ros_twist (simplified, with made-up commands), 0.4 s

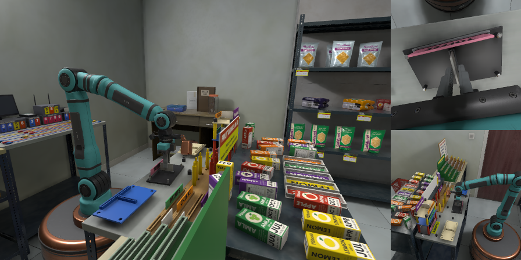R 435 275 45, 0 0 -100, -64 77 0, 13. Base. Camera 1304 -169 458, -79 56 -24, 57 82 1

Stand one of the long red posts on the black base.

twist: {linear: {x: -0.001, y: 0.001, z: 0.027}, angular: {x: 0.00, y: 0.00, z: 0.00}}
gripper: {position: 0.019}
cmd_vel: {linear: {x: 0.000, y: 0.000}, angular: {z: 0.000}}
